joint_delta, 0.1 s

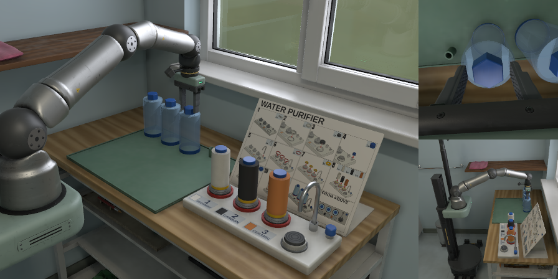R joints -15 64 -4 44 4 72 13, 730 171 180, 0 0 -100, 1 100 0, 56. Torso joints 574. Base. Camera -341 -938 765, 66 62 -42, 69 -72 2

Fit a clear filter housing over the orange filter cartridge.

R500502500504500492500500 B500500500
